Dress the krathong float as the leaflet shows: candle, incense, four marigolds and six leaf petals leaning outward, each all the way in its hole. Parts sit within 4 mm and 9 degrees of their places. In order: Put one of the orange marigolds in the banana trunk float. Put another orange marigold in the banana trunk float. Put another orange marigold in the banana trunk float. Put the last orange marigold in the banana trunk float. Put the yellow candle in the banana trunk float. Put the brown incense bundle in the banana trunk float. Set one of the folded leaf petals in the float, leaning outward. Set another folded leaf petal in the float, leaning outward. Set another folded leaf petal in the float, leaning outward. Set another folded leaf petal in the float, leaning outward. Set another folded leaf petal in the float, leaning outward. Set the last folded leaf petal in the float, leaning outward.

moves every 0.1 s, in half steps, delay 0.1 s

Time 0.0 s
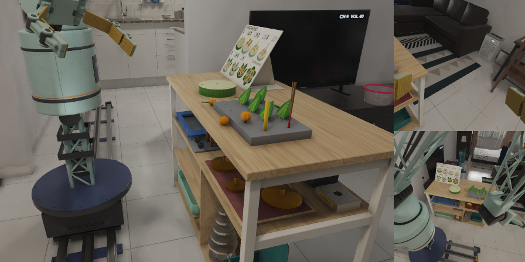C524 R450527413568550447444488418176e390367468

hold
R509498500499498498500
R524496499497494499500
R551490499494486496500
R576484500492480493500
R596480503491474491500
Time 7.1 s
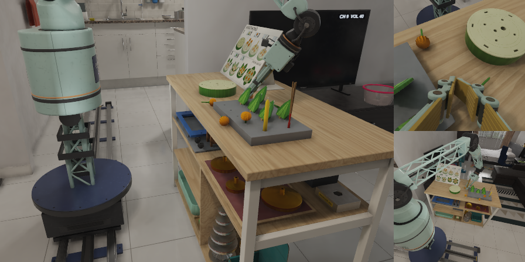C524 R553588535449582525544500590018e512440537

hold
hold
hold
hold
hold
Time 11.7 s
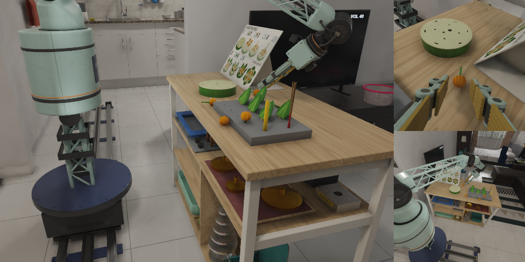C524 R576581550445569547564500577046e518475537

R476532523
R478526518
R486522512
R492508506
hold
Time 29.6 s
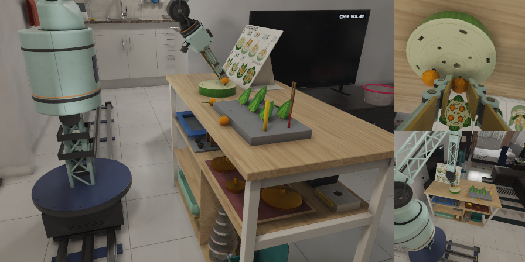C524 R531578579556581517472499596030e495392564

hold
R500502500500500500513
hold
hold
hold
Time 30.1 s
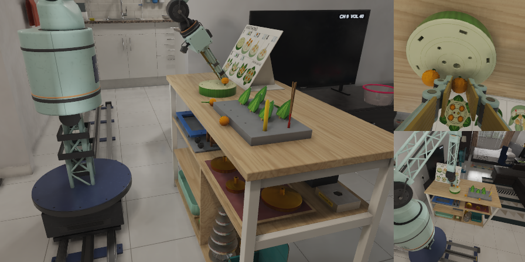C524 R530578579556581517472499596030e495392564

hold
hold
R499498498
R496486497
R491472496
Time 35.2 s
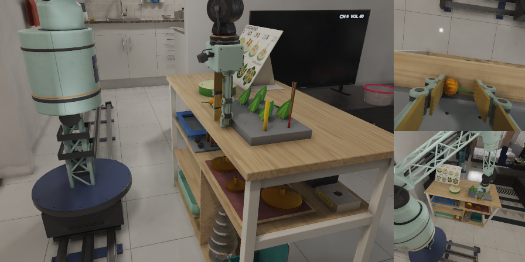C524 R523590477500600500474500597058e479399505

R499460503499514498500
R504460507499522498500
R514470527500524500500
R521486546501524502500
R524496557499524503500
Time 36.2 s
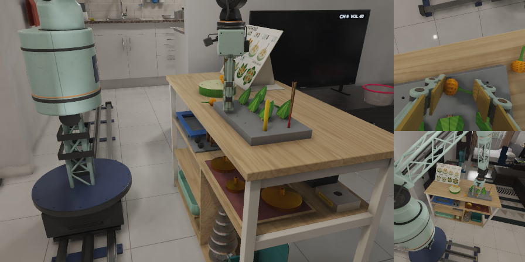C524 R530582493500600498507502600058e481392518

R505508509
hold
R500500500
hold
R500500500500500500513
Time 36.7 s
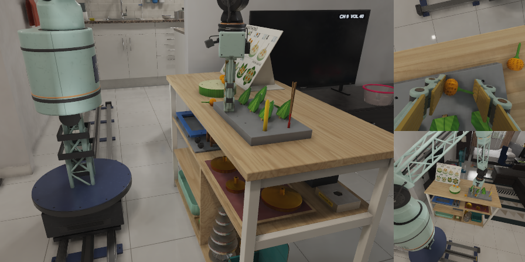C524 R530583495500600499507501600058e482393519

hold
R500500500
hold
hold
hold
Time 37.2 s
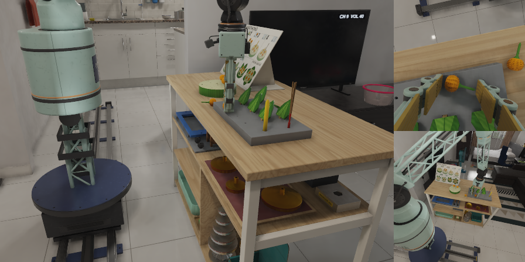C524 R530583495500600499507501600072e482393519

R500498500
R500486500
R500474500500502500500
R499460498503510501500
R498458496505518502500
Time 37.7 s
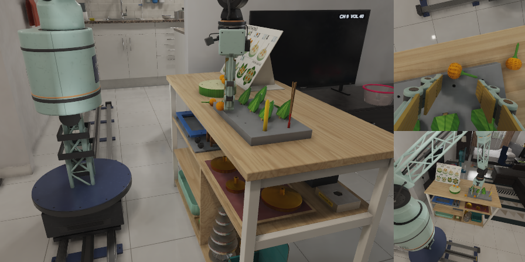C524 R530580495500600499508501600072e481391519

R499466494506526504500
R500480491509532504500
R499490489512534505500
R496492488513536507500
R498490487513536507500
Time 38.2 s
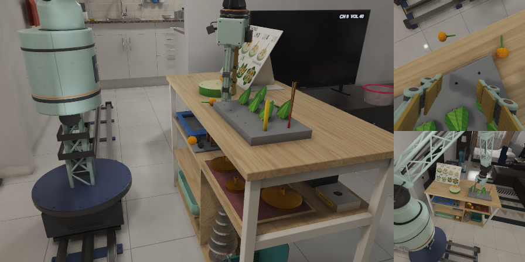C524 R530572493498600506532495595072e477388517

R498492487512534505500
R497494486513532504500
R498494487514532506500
R498496487514534506500
R497496486514534506500
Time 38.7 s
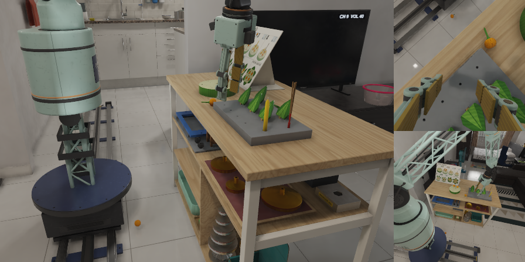C524 R529570489495598518562489578072e475391509

R496496484516532505500
R497496486516532505474
R497498486516534505500
R498498487517532507500
R497498486519532506500
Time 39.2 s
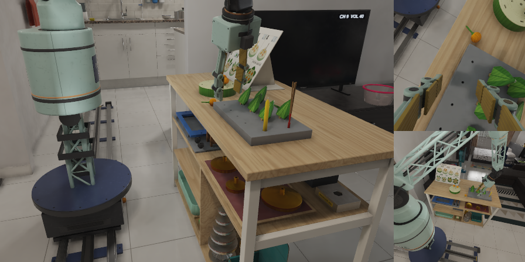C524 R529569486497595532584485553071e473395500

R499498485519532506500
R496498484519532506500
R497500486520530508500
R497500486521530507500
R499500485521530507500
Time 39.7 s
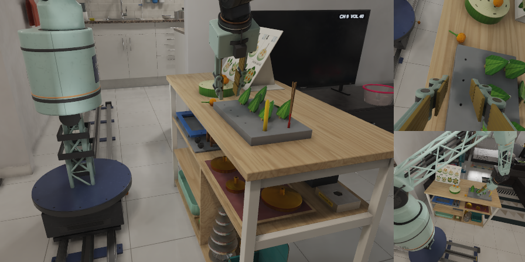C524 R528568482502588547596486523046e469402489

R497500486521530507500
R499500485521530507500
R497502486524528508500
R496508488524526508500
R500512496521522507500
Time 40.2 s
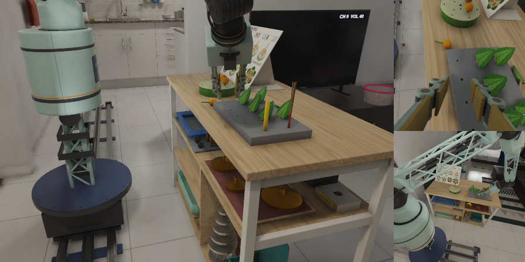C524 R528568478510578562599493493046e466411477

R503514505519518506500
R505518511513512503500
R502518513
R501510511
R500502504500500500500
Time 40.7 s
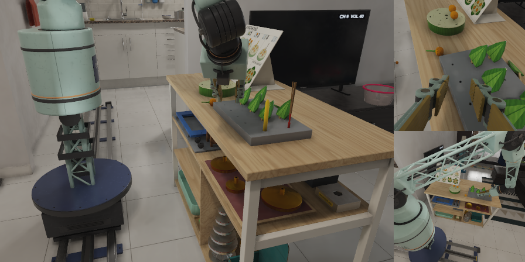C524 R528572479515570570598500479046e465420471

hold
hold
hold
hold
hold
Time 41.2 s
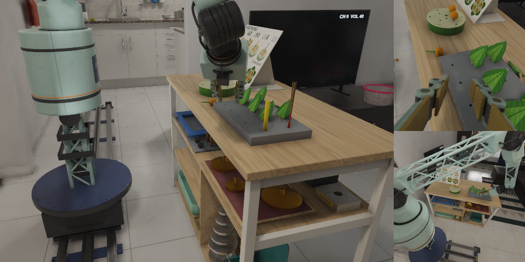C524 R528573479515570570598500479046e465420471

hold
hold
hold
hold
hold
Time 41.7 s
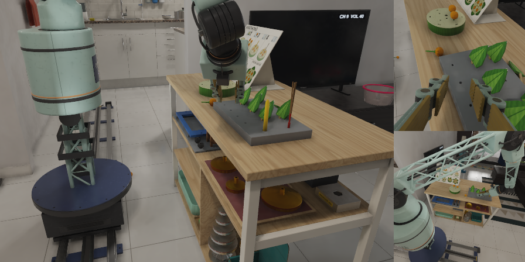C524 R528573479515570570598500479046e465419471

hold
hold
hold
hold
hold
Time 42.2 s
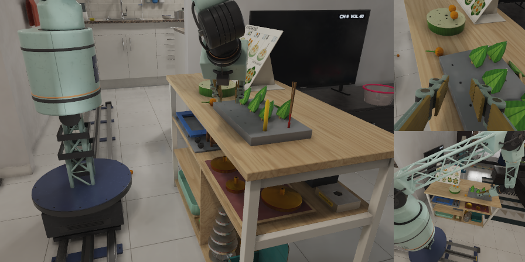C524 R528573479515570570598500479046e465419471

hold
hold
hold
hold
hold
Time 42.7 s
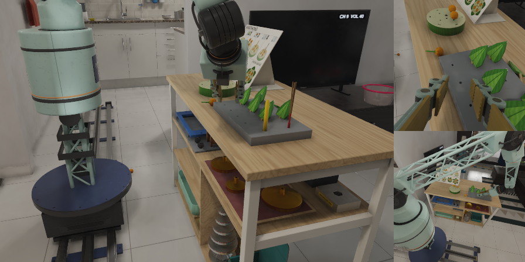C524 R528573479515570570598500479046e465419471

hold
hold
hold
hold
hold
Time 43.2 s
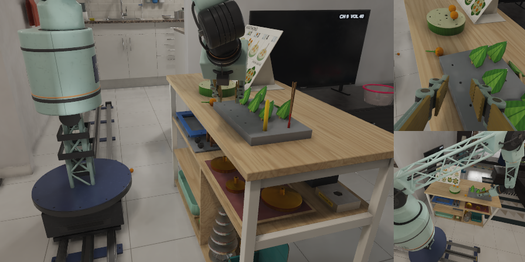C524 R528573479515570570598500479046e465419471

R500498500
R499488494
R498470492
R499440498495496498500
R503418514488490499540
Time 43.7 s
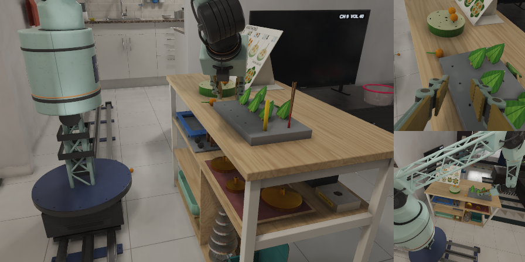C524 R528568478515570570598500479046e464417471

R510406538483484502540
R513410556481480503540
R516414572481476503540
R517420579482476505540
R520424584482474505540
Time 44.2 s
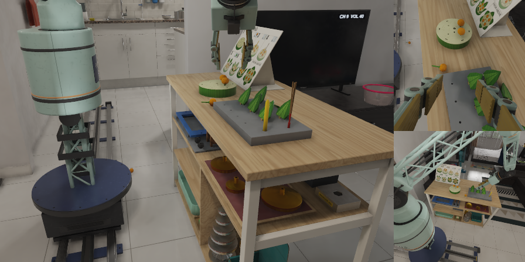C524 R531544491506581559600497495077e463393490

R521426586481474503536
R519430587483474502500
R519436587485476501500
R518452576487478502500
R515468564492482502500
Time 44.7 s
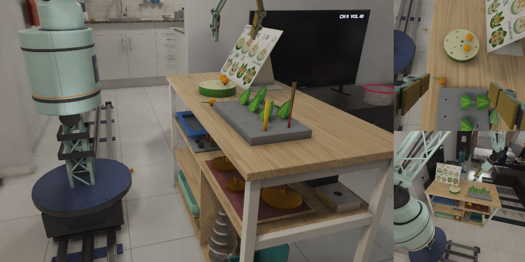C524 R536525516493590542598499519120e464371522

R511492539498490501500
R505508520
R503510505503500501500
R501504502
hold
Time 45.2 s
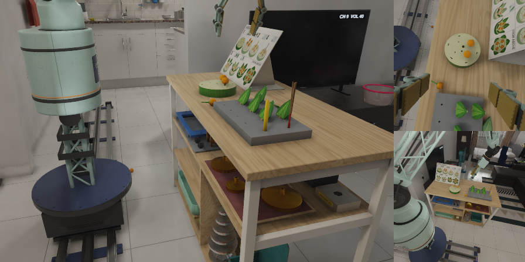C524 R537524522490591541597500524120e466370527

hold
R501490497
R497480495
R485488496497496499500
R470506499494494496500
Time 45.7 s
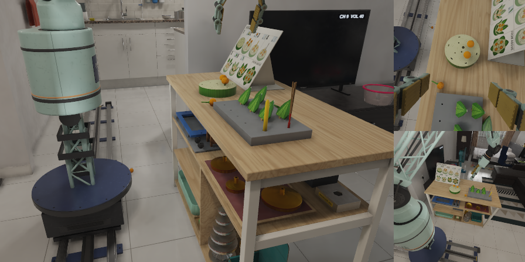C524 R536522521490591540597500525120e464369527

R465522502487486493500
R463530503482478491460
R467536506478474488460
R466536504476472488460
R465536502476470488460
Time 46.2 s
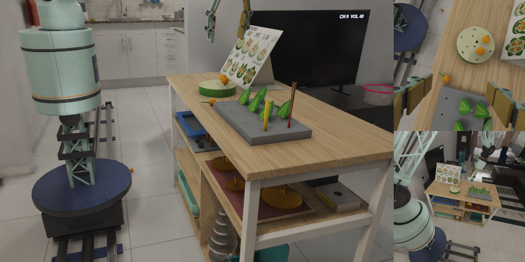C524 R527530522493597525590495543096e460362534

R469538505477470489460
R467538506478468488460
R467538505481468489460
R467538506481468489464
R469540505481466489500
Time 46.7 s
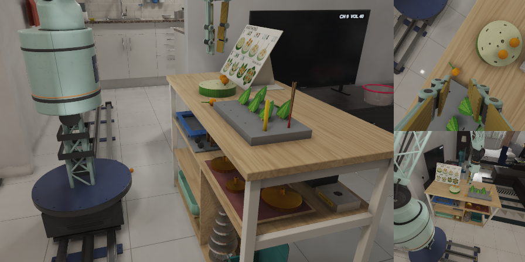C524 R519540523499600508575495566031e458359540

R470542506484466490500
R470542506486466489500
R469544505486466489500
R469546505488466490500
R471550505490466489500
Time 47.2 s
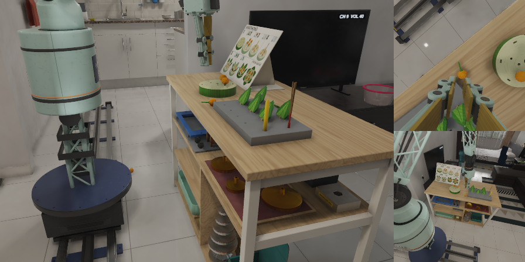C524 R510552524510599496549499587017e459359543

R472552503492466488500
R475554504494466488500
R479558504495468487500
R484562504499472489500
R493564504501478493500
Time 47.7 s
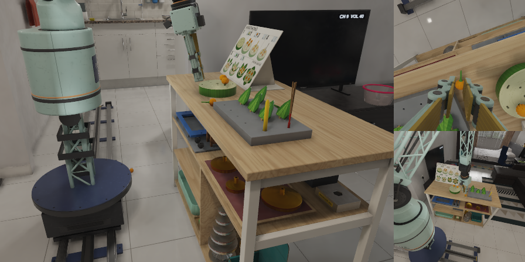C524 R504567525523597495519501598017e467367537

R500554500500488496500
R504536498
R504516498
R502504499
hold
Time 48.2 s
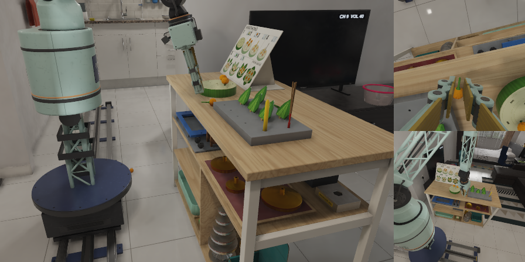C524 R504577525526597497511500599017e475378531

hold
R504514500500498500500
R509528500
R513542498
R511546499
R509542500
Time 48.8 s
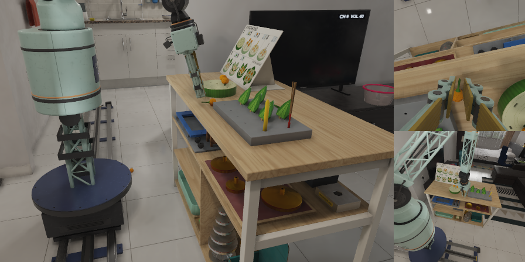C524 R506583525526597497510500600017e479383529

R509530500500498500500
R504512500
R502504499
hold
R500500500500502500483
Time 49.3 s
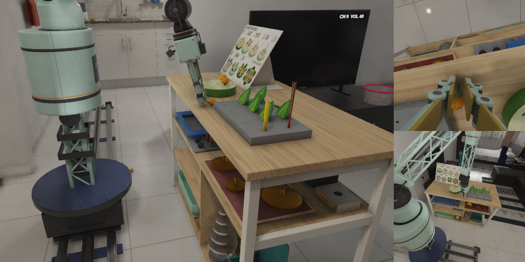C524 R507589525525597498509500600017e484390528

hold
hold
hold
hold
hold
